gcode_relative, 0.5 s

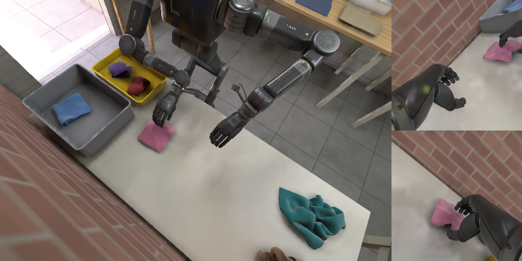R 410 157 55, 47 5 -88, 88 9 47, 57, tips 15 11 124, 21 83 125, 4 83 126, -13 83 122, -28 86 109. L 364 423 172, 19 -6 -98, -94 29 -20, 50, tips 15 -15 124, 21 -79 125, 4 -80 126, -13 -79 121, -27 -82 109. Base. Camera 706 493 892, -38 -20 -90, -60 80 7

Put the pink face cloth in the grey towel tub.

T1 G91 G1 X2.9 Y1.1 Z-18.1 A0.0 B0.0 C0.0 S57.9
T2 G91 G1 X0.0 Y0.0 Z0.0 A0.0 B0.0 C0.0 S49.8
